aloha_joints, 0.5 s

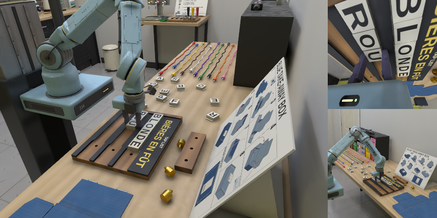R joints -16 50 -49 112 41 52 11, 513 -149 38, 0 -1 -100, 100 0 0, 35. Torso joints 511. Base. Camera 868 -736 473, -34 80 -49, 93 38 -4
[-0.279, 0.875, -0.852, 1.952, 0.709, 0.905, 0.198, 0.48, 0.511, 0.000, 0.000, 0.000]

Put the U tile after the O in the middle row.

[-0.281, 0.876, -0.851, 1.953, 0.711, 0.903, 0.199, 0.69, 0.511, 0.000, 0.000, 0.000]
